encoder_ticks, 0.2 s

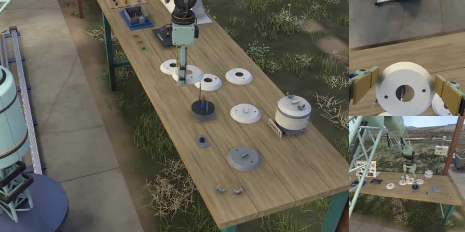R joints 52 41 99 1 41 4, 522 -616 190, -1 2 -100, 83 55 1, 125. Torso joints 170. Base. Camera -789 -1374 1201, 66 40 -63, 52 -85 1
2635,2512,3178,2055,2513,2097,125,170,0,0,2048

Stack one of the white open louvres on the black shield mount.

2655,2545,3127,2049,2523,2081,116,169,0,0,2048
